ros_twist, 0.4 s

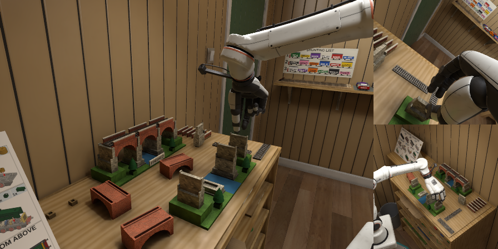R 574 30 154, 3 -5 -100, 39 -92 6, 23, tips 21 44 176, 34 89 178, 8 89 178, -14 58 93, -30 56 84. Base. Camera 72 667 417, 74 -59 -32, -62 -79 2

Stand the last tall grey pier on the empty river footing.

twist: {linear: {x: 0.112, y: 0.002, z: 0.015}, angular: {x: -0.01, y: 0.01, z: 0.99}}
gripper: {position: 0.024}
thumb: {thumb_x: 0.000, thumb_y: 0.000, thumb_z: 0.000}
index: {index_x: 0.000, index_y: 0.000, index_z: 0.000}
middle: {middle_x: 0.000, middle_y: 0.000, middle_z: 0.000}
ring: {ring_x: 0.000, ring_y: -0.002, ring_z: 0.003}
little: {little_x: -0.001, little_y: 0.000, little_z: 0.003}
cmd_vel: {linear: {x: 0.000, y: 0.000}, angular: {z: 0.000}}
